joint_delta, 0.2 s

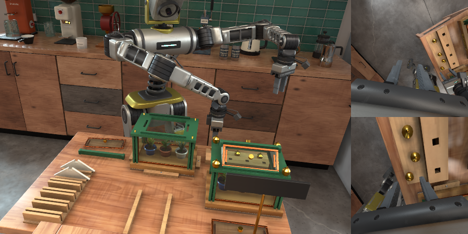R joints 88 -13 -120 75 -84 61 33, 366 114 64, 0 0 -100, 81 -58 0, 48. L joints 119 71 -115 99 -81 91 37, 419 391 280, 0 0 -100, 20 -98 0, 36. Torso joints 479. Base. Camera 1246 -579 735, -78 43 -46, 46 88 5

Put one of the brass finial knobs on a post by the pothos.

R498500498499497497501500 B500500500
